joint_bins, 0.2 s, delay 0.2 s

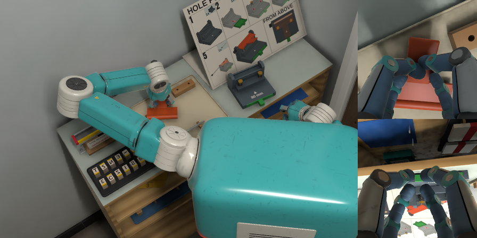R joints 19 14 -41 131 9 -91 -18, 384 -43 44, 57 39 -73, 9 85 52, 14, tips 0 -14 123, 14 0 124, 0 14 123, -13 0 123. L joints 68 89 -86 123 -115 60 31, 417 403 38, 29 9 -95, 85 -49 22, 25, tips 0 11 115, -3 0 110, 0 -28 122, -31 0 123. Torso joints 420. Base. Camera -569 79 1415, 54 15 -83, 14 -99 -9

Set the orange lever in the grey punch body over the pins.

128 128 128 128 128 128 128 29 128 128 128 128 128 128 128 128 128 128 128 128 128 128 128 128 128 128 128 115 128 143 131 150 128 133 128 106 134 106 128 134 128 128 128 128
